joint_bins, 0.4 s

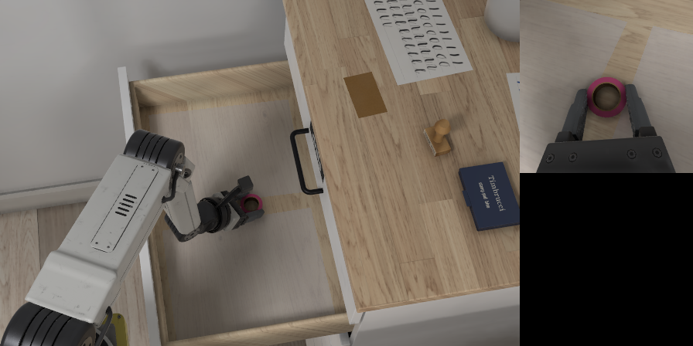R joints 29 97 78 -144 50 -4, 499 -316 17, 36 -72 -59, -89 -45 0, 42. Camera -201 -191 1517, 45 -9 -89, -17 -98 1

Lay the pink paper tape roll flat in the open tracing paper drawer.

128 127 129 127 128 129 226
